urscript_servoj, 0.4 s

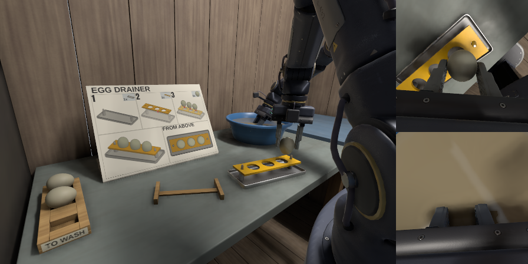R joints 9 52 -20 64 31 58 82, 633 -304 49, 25 43 -87, 87 -49 0, 31. L joints -49 49 0 92 -16 57 1, 358 -115 96, -2 3 -100, -85 -53 0, 44. Torso joints 473. Base. Camera 68 448 300, 77 -57 -28, -59 -81 1
servoj([0.1617, 0.9036, -0.3411, 1.1138, 0.5452, 1.0099, 1.4274]) # right
rq_move(183) # right
servoj([-0.8471, 0.8507, -0.0077, 1.6112, -0.2758, 0.9966, 0.0200]) # left
rq_move(153) # left
set_torso([0.473])
set_base([0.000, 0.000, 0.0000])

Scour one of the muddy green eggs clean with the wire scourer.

rq_move(186) # right
servoj([-0.8204, 0.8729, -0.0211, 1.6646, -0.2928, 0.9154, 0.0114]) # left
rq_move(163) # left
